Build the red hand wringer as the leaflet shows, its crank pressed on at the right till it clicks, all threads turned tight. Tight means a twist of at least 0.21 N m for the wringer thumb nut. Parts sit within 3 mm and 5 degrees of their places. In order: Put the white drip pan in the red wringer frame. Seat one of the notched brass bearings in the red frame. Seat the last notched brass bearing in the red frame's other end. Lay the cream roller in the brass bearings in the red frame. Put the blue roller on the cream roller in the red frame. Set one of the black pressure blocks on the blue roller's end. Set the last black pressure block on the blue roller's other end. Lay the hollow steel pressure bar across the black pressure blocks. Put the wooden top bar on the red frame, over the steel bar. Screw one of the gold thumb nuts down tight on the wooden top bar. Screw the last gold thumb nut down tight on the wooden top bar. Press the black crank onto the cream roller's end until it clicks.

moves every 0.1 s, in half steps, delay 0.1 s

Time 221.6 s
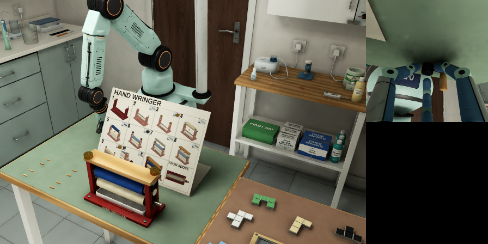C529 R435695584523585548425484565034t500475646i521513646m478512647e439560575

Rt500504499i498498499m503499499
Rt500508497i490493496m511494495
Rt500504500i496498500m504498500
Rt500502501i498499501
Rt500501502i500500502m497502502
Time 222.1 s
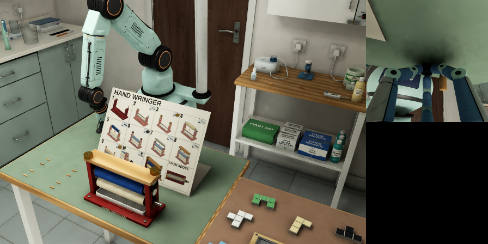C529 R435695584523585548425484565018t500482645i515508645m485508645e439560575

Rt500503501i498499501m497502501
Rt500504500i497498500m497502500
Rt500505498i493496497m508495497
Rt500511494i486492492m518490492
R500498500
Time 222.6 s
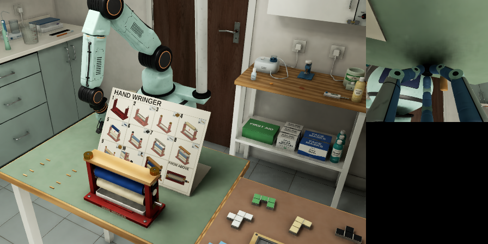C529 R435695584523585548425484565014t500486646i511506645m484509646e439560575

R500490500t500504498i494497497m510494496
R500480500t500500501i498499499m505498498
R500470500t500499501i500500501m500500501
R500464500t500501500i498499499m502499499
R500468500t500500501i500500501m500500501
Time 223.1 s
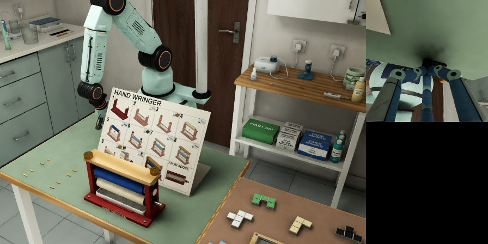C529 R435689584523585548425484565002t500490644i507504644m492504643e441557577

R500476500t500506497i492496495m508496495
R500484500t500499501i501501501m499501501
R500490500t500495502i505503503m495503503
hold
hold
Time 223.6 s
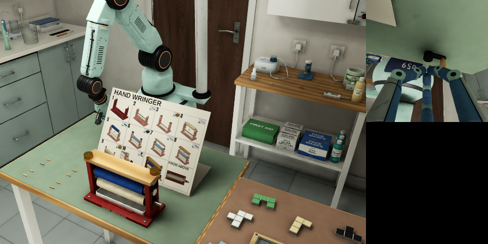C529 R435684584523585548425484565006t500488645i509505645m491505645e444552581

Rt500499501m499501501
R499496498498500500500t500491500i508505500m492505500
R498488493496498501500t500488500i511507500m490506500
R493474486489496501500
R486454480483492504500
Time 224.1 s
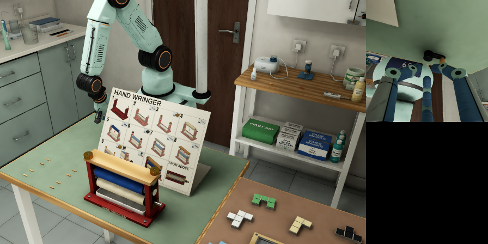C529 R434682583522586546425485564027t500478646i518511646m482511646e445551582

R483444485478490505500
R486454507480490505500
R493474529483490504500
R501504535484488504500
R510528527487488503500
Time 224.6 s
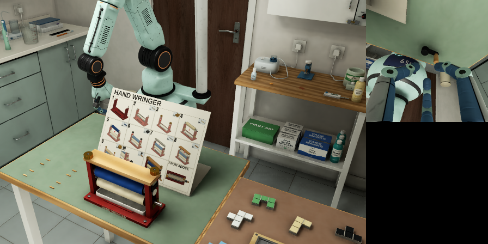C529 R431672584515594531419494559035t500474646i522513646m478512646e455541597

R514540510488488499500
R516540496488488499500
R513532491492490500500
R508522492494494500500
R505514495496498499500
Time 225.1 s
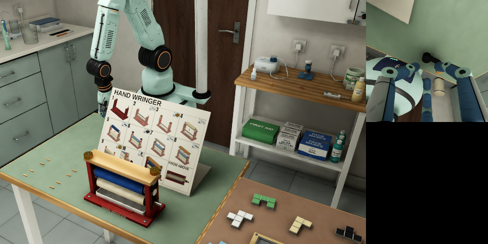C529 R434682585512597523414499550035t500474646i522513646m478513646e453542596

R502508499
R500502500498500500500
R500500500
hold
hold
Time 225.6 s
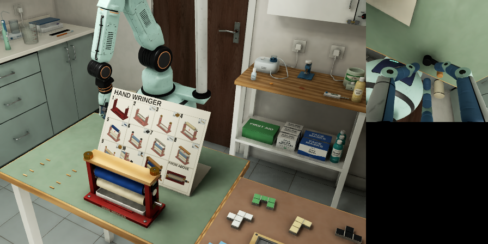C529 R435683585512597521413500550035t500474646i522513646m478513646e452543595

R501514502
R503530505500500502500
R504540507
R506544510
R506538510
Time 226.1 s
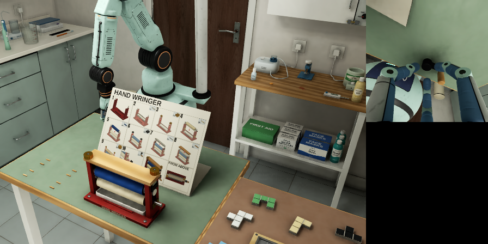C529 R435690586511597521413499550035t500474646i522513646m478513646e448546591

R504528507
R501514502
hold
hold
R500500500t500505500i495497500m504497500
Rt500511500i490494500m509494500
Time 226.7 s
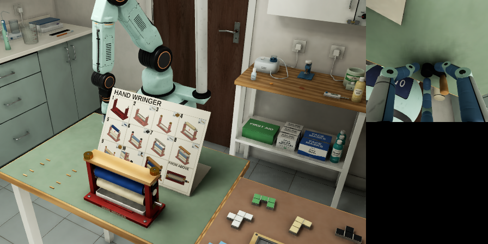C529 R436695587511597521413499550035t500475646i522513646m478512646e444550586

Rt500507500i495497500m505497500
Rt500504499i495497498m506497498
Rt500506496i491495494m510495494
Rt500508496i489494494m511493494
Rm510494495
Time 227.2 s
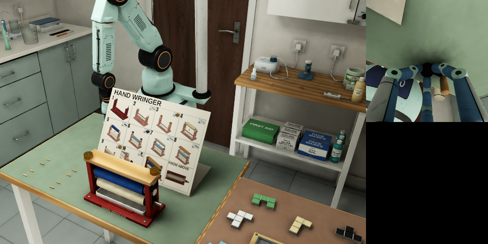C529 R436695587511597521413499550021t500481646i516509646m484509646e444550586

R500494500500504500500
R498490500500512500500i491495496
R496492499500522500500
R494494500500530500500
R494496500500534500500
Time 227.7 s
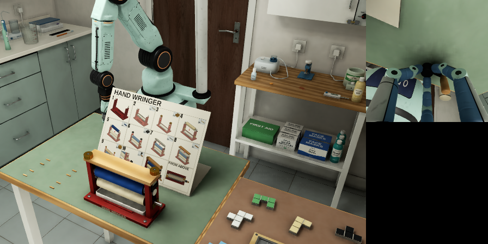C529 R436694587514597519420499560021t500482646i516509646m484509646e444549588

R496498501500534500500
R496500501500534500500
R496502501500534500500
R496504501500534500500
R496504501500532500500
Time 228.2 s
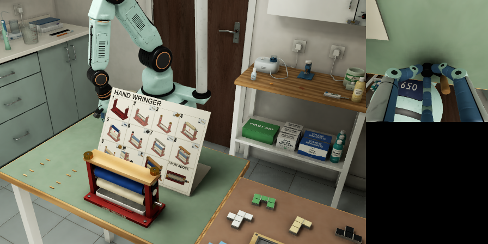C529 R434693587520597514444500583021t500482646i516509646m484509646e441549590

R496508501500522500500m508493496
R498510500500512500500t500505498i493496497m506495497
R498506500500506500500t500502499i497499499m502498499
Rt500499500i501501500m499501500
R500500500t500497500i503502500m498502500
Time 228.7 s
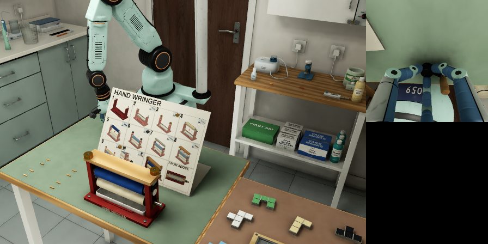C529 R434695587522597510457500590022t500481646i516509646m483509646e438550590

Rt500496500i504502500m497503500
hold
Rt500497500m497502500
Ri502501500
Rt500498500
Rm499500500
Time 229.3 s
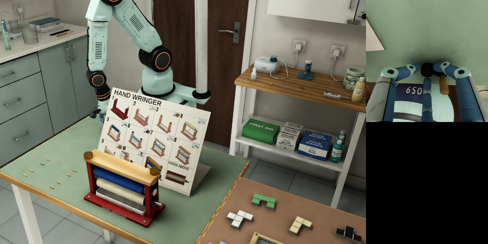C529 R434695587522597510457500590032t500476646i521512646m479512646e439550590

Ri501501501
hold
Rm499500501
Rm499501501
R500500498506500500500
R501500496515500500500
R500502494523498498500
R501504496530498497500
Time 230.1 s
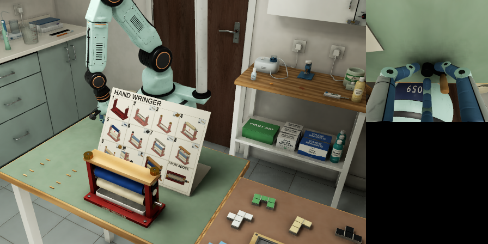C529 R434695586522596518457493590035t500475646i522513647m478513647e439551589

R499504496525498498500
R499502498517500498500
hold
R500500500502500500500
hold
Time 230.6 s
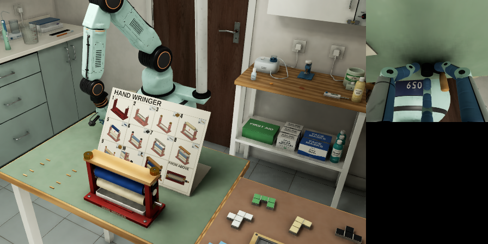C529 R434696586523591533456480588035t500475646i522513647m478513647e438555582

Rt500511501i490494500m510494500
Rt500504499i493496497m507496497
Rt500503500i496498499m504497499
Rt500504499i495497498m505497498
Rt500514495i485492493m514492493
